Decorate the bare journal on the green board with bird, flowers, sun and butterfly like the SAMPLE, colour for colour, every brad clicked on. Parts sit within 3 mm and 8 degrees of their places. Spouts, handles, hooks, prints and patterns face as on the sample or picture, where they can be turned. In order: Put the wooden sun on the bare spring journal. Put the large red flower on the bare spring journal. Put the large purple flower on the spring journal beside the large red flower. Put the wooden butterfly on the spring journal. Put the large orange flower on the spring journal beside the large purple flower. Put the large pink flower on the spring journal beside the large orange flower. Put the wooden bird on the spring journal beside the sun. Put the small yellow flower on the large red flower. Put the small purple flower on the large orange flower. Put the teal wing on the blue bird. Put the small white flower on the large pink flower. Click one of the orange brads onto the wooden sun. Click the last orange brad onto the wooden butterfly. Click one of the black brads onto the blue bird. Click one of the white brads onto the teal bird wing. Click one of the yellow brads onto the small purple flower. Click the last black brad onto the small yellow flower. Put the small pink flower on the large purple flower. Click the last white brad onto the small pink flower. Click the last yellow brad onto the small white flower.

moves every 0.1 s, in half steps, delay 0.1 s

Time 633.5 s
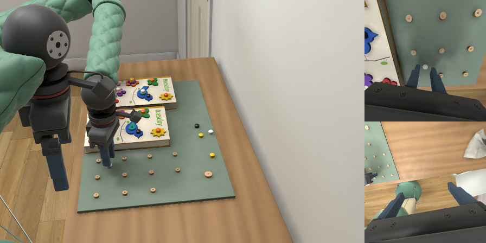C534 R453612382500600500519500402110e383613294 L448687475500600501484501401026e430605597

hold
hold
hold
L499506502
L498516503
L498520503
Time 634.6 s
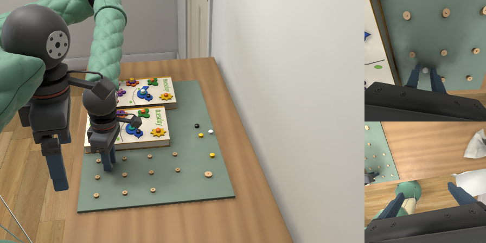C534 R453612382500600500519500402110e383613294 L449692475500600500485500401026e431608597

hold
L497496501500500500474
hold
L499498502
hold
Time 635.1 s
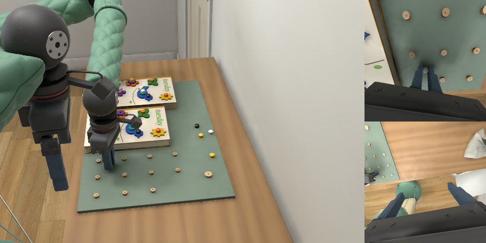C534 R453612382500600500519500402110e383613294 L448692475500600500485500401013e431608597

L498492503
L498480503
L502462517e489484512
L510442540e475476532
L521438569e462480557
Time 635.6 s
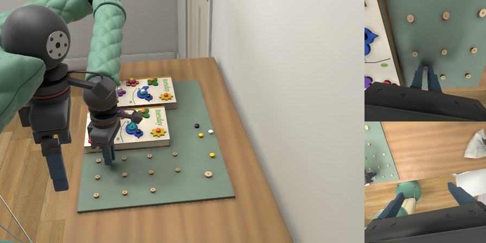C534 R453612382500600500519500402110e383613294 L449687477500600500485500401013e430606598

L527454591e456498572
L534476604e452506574
L534490604
L529496592
L522498576
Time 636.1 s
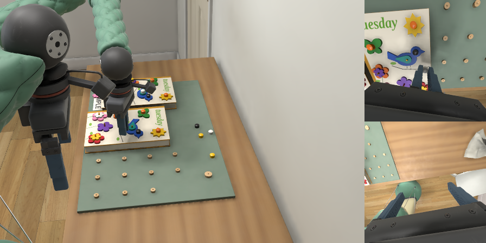C534 R452612383500600500519500402110e383613294 L457679498500600500485500401013e417603617

L515500552
L509502530
hold
L500498504
hold
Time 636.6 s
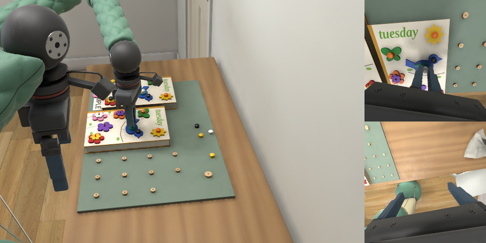C534 R453612382500600500519500402110e383613294 L461680510500600500485500401013e411606625

hold
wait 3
L499500502
L499502502
L498506503
L498506503
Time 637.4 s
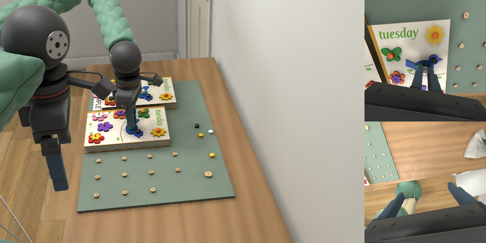C534 R453612382500600500519500402110e383613294 L461680510500600500485500401013e411606625

L499508502e507506495
L497506501e507500492
L497506501e507506495
Le506508497
hold
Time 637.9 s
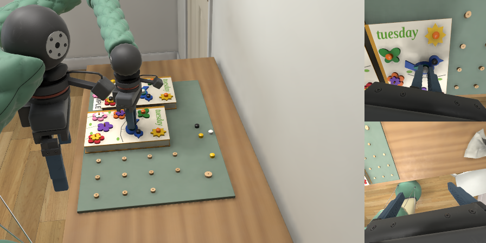C534 R453612382500600500519500402110e383613294 L461682510500600500485500401013e411607625

hold
L499506502
L499512502
L499518502
L499522502
L498522503
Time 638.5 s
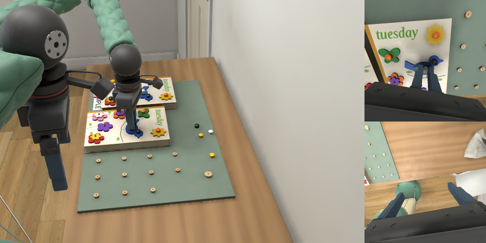C534 R452612382500600500519500402110e383613294 L461682510500600500485500401013e412607625

hold
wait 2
L498514503
L498506503
L498500503
L498496503
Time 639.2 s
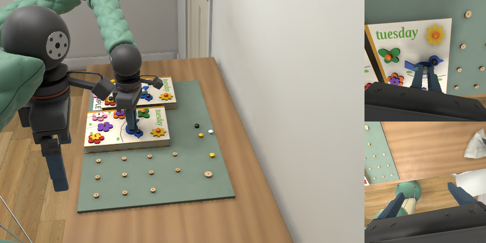C534 R453612382500600500519500402110e383613294 L461682510500600500484500401013e412608625

hold
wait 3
L497498501500500500500
hold
hold
hold
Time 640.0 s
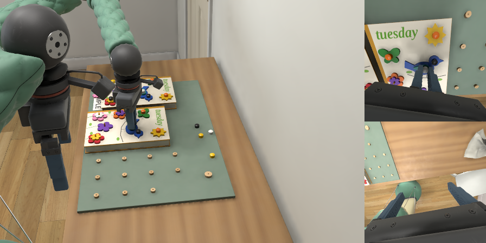C534 R453612382500600500519500402110e383613294 L461682510500600500484500401013e412608625

L497498501500500500510
L497498501500500500508
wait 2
L499496502
L499486502
L501474503500500500505
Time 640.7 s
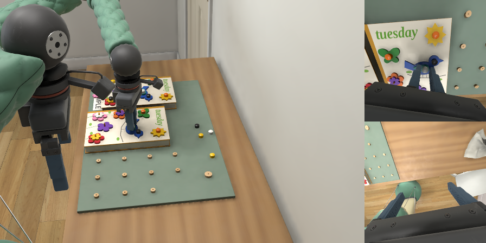C534 R453612382500600500519500402110e383613294 L461682510500600500484500401021e412608625

L520474502
L546482503
L579492502e528508470
L604496503e536508460
L616498501e541512454
